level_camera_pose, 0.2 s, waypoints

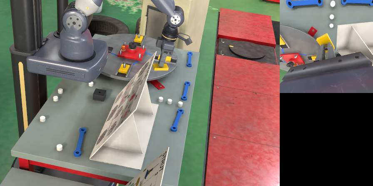R 174 836 1494, -14 99 0, 1 0 -100, 11. Base. Camera 1011, 5 56 83, 100 -9 0
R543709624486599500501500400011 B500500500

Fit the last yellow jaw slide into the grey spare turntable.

R536708638486599503489501401000
